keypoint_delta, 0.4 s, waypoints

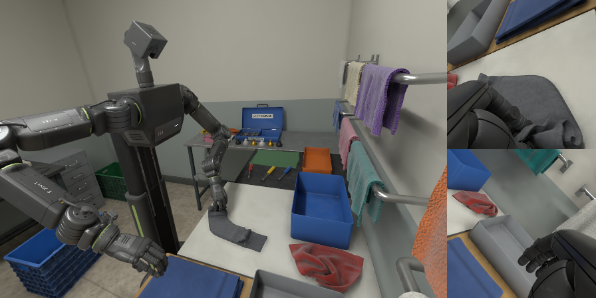R -222 445 365, 25 97 -3, 96 -26 -12, 60, tips 12 3 104, 17 76 105, 3 76 105, -11 77 102, -24 77 91. L -85 603 772, -2 100 3, -30 -3 95, 3, tips 12 -26 106, 22 -40 105, 3 -44 106, -11 -39 102, -23 -40 92. Base. Camera 1447, -4 38 93, 100 9 0

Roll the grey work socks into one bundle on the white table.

R500500500504499500495501501t500500500i500500500m500500500r500500500l500500500 L510499463483488545482496556t502475491i494510495m500507497r500501500l500500500 B500500500
